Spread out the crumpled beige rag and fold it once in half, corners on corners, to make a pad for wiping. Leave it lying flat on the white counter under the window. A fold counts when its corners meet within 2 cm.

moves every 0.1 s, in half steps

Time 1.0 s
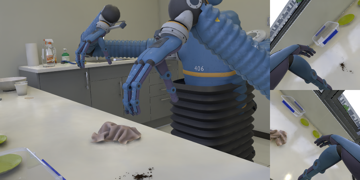C510 R457517533500600501422500438116t515473639i523611642m506611642r489611637e427500656 L509531395500600500579500562116t515527639i523389642m506389642r489388637e625553416

R500496503 L500496503
Li499500500m500502500
Li497500500m499521499r500512501
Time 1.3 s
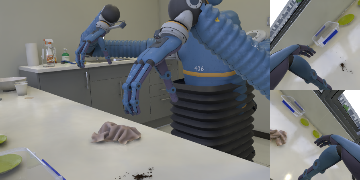C510 R456517533500600501422501438116t515473639i523611642m506611642r489611637e427500656 L509531396500600500579500562116t515527639i523389642m506390642r489388637e625553416

R501498501 Li495500500m498554482r499550491
Li494500500m500566458r500572464
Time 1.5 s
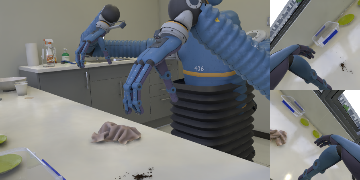C510 R456517533500600501422501438116t515473639i523611642m506611642r489611637e427500656 L509531396500600500579500562109t515527639i520389642m504418638r489410637e625553416

L501496501i495500500m502548444r502559437
Lr502526447
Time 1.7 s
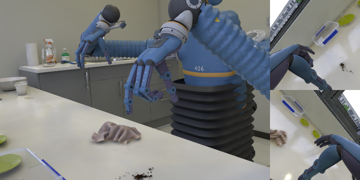C510 R457517533500600501422501438116t515473639i523611642m506611642r489611637e427500656 L509531396500600500579500562087t515527639i516389642m506461599r490464599e625553416

Lr502505478
Lm500501495r501500492
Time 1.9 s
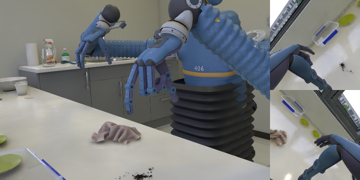C510 R457517533500600501422501438116t515473639i523611642m506611642r489611637e427500656 L509531395500600500579500562085t515527639i515389642m506466583r491469574e625553416

hold
Ri499500500m500498500
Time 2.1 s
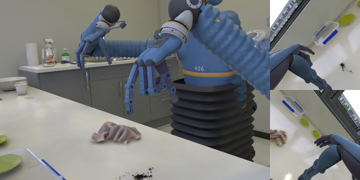C510 R457517533500600501422501438116t515473639i523611642m506611642r489611637e427500656 L509531395500600500579500562085t515527639i515389642m506466581r491468571e625553416

Ri497500500m499475498r500488501
Ri495500500m499442479r499450491
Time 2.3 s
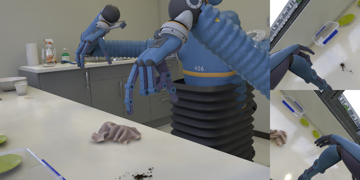C510 R457517533500600501422501438116t515473639i522611642m506603642r489608638e427500656 L509531395500600500579500562085t515527639i515389642m506466581r492468571e625553416

Ri494500500m500434453r500428464
Ri495500500m501456450r502441437
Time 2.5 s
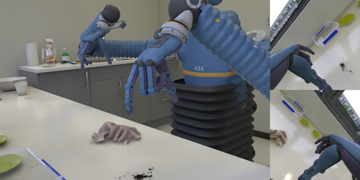C510 R457517533500600501422501438093t515473639i518611642m505551618r489558625e427500656 L509531395500600500579500562085t515527639i515389642m506466581r492468571e625553416

Rm502483464r502474447
hold
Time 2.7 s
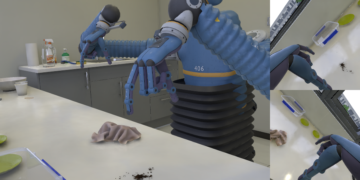C510 R457517533500600501422501438085t515473639i515611642m506535588r491532578e427500656 L509531395500600500579500562085t515527639i515389642m506466581r492468571e625553416

Rm500499493r501500492
hold
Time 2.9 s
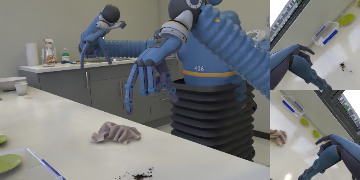C510 R457517533500600501422501438085t515473639i515611642m507534582r491532572e427500656 L509531395500600500579500562085t515527639i515389642m506466581r492468571e625553416

Le510488495
Le526464486
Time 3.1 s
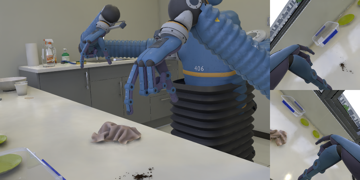C510 R456517533500600501422501438085t515473639i515611642m506534581r491532571e427500656 L509532396500600500579500562085t515527639i515389642m506466581r492468571e626552416

Le539446481
Le540442482
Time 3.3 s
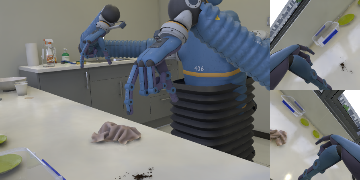C510 R457517533500600501422501438085t515473639i515611642m506534581r491532571e427501656 L509532396500600500579500562085t515527639i515389642m506466581r492468571e630546413

Le536442484
Le533444487
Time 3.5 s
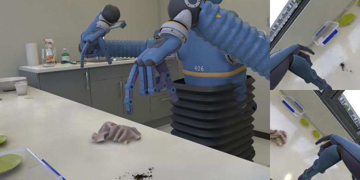C510 R457517533500600501422500438085t515473639i515611642m506534581r491532571e427500656 L509531395500600500579500562085t515527639i515389642m506466581r492468571e635540412

Le529446488
Le526446491
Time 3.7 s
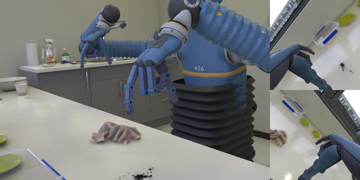C510 R457517533500600501422501438085t515473639i515611642m506534581r491532571e427500656 L509531395500600500579500562085t515527639i515389642m506466581r492468571e638533410

Le525450493
Le518456495
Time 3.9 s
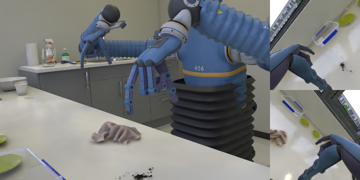C510 R457517533500600501422500438085t515473639i515611642m506534581r491532571e427500656 L509531395500600500579500562085t515527639i515389642m506466581r492468571e641528410

hold
hold
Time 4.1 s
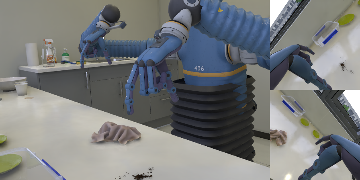C510 R457517533500600501422501438085t515473639i515611642m506534581r491532571e427500656 L509531395500600500579500562085t515527639i515389642m506466581r492468571e643524409

hold
hold
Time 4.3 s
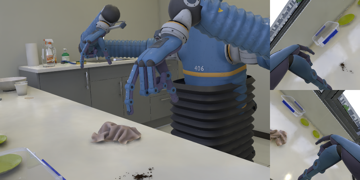C510 R457517533500600501422501438085t515473639i515611642m506534581r491532571e427500656 L509531395500600500579500562085t515527639i515389642m506466581r492468571e643525409

Rt500501500 L500496506t500499500i500501500
R501500499499498499500t500504501i500496500 L499498513t500496501i500504500
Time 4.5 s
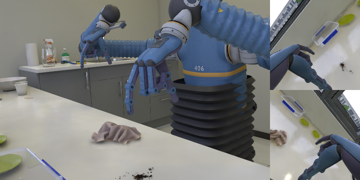C510 R457517533500600501422501438084t515473639i515611642m506534581r491532571e427500656 L509532396500600500579500562084t515527639i515390642m506466581r492468571e643525409

R501506490497496497500t500507502i500493500 L497502521501498501500t500493502i500507500
R503514476497492495500t500509502i500490500 L494506537504496504500t500491502i500509500
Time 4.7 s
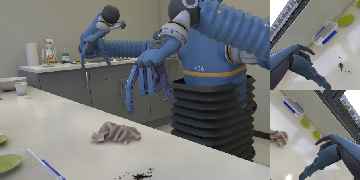C510 R457518531501600500423501436077t515478640i515605642m506534581r491532571e427501656 L509532398499600501578500562077t515522640i515395642m506466581r492468571e643525409

R504520463497486492500t500510502i500490500 L492512554509494505500t500490502i500510500
R503528452495482490500t500509503i500490500 L490516571510492507500t500491503i500510500e494510500
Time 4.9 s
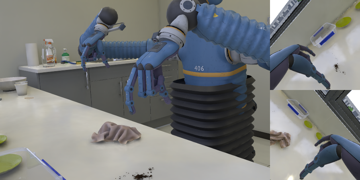C510 R457521526505600499427503432067t515484641i515598642m506534581r491532571e427503653 L508534405497600505577499564067t515516641i515402642m506466581r492468571e642527410

R503532446494482489500t500510501i500490500 L487518580510492507500t500490501i500510500e492514500
R504536442492480488500t500511500i500490500 L486520584510492507500t500489500i500511500
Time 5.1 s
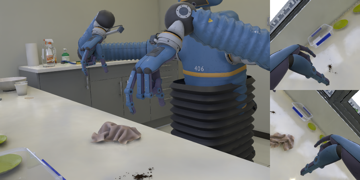C510 R458525520509600498432505427056t515492644i515591642m506534581r491532571e426507650 L506537413494600508575499567056t515508644i515408642m506466581r492468571e642527410

R504534439492480488500t500511498i500489500 L488520586512492508500t500489498i500511500
R504538442492480485500t500506499i500489500 L488524586513490509500t500494499i500511500
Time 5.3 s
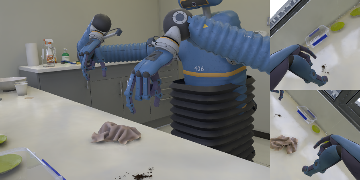C510 R458529513514599496438506422046t515498643i515584642m506534581r491532571e426511646 L505539423491599512572498569046t515502643i515416642m506466581r492468571e641530410

R504538442492478485500i500489500 L488524586513490509500i500510500
R503542443491478486500i500490500e501542472 L486526584515490508500i500510500
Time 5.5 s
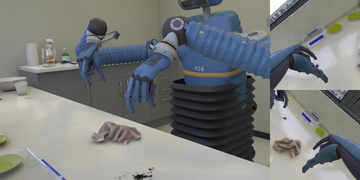C510 R459533506520598495445507417043t515498643i515577642m506534581r491532571e426515643 L503542432487598516570497572043t515502643i515423642m506466581r492468571e639533410

R504544442491478486500t500504499i500490500 L488526583515492508500t500496499i500510500
R504548442492482488500t500505501i500490500 L488530583510494507500t500495501i500511500
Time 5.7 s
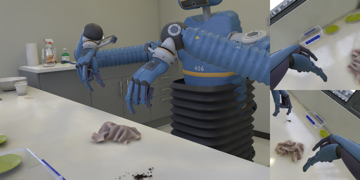C510 R460539500525597494452507413037t515500643i515570642m506534581r491532571e426519640 L501546440484596521568496573037t515500643i515429642m506466581r492468571e638536411

R505554443494486492500t500508501i500490500 L488534583506494505500t500492501i500510500e471528506
R506560446495488493500t500510501i500495500 L487538580507494504500t500490501i500505500
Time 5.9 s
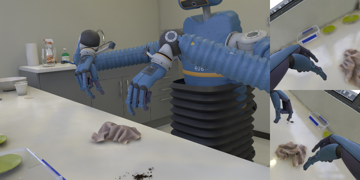C510 R460545493528596494457507410029t516505644i515564642m506535580r491532571e426524635 L500550449482596522566495575029t516495644i515436642m506466581r492468571e635539411

R504562450495490493500t499511501i500496500 L489540576507496504500t499489501i500503500
R503560455495490493500t499511501i500498500 L489538566507496504500t499488501
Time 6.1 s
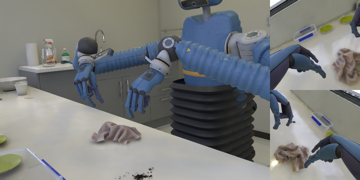C510 R461552488531595494461507408023t516511644i515563642m506535580r491532571e427529631 L498554457480595525565494576023t516489644i515437642m506465580r492468571e632542412

R504550463497490495500t499511500e507534471 L492532554504496504500t499488500
R503534476497494497500t499502500i500495499m500499499r500500499 L495520539503498503500t499498500i500505499m500501499r500500499
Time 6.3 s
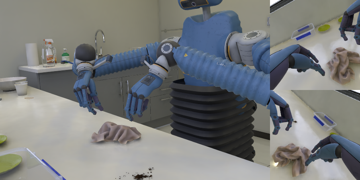C510 R461557484533594495464508407017t516516644i515562642m506535580r491532570e428532628 L497558462478594526564494577017t516483644i515438642m506465580r492468570e630545413

R502520486497498497500i500499500m500499500r499500500 L497512524503498503500t499501500i500501500m500501500r499500500
Rt499502500i500501500r500500501 L499504513t499498500r500500501
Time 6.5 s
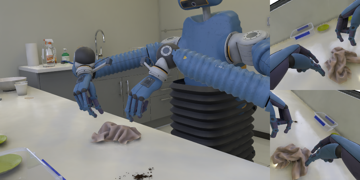C510 R461559482534594494465507407019t516514644i515561642m506535580r491531570e428534627 L497559464477594527563493577018t516486645i515439642m506465580r491468570e629547414

R500500500t499505500r500500501 Lt499495500r500500501
hold
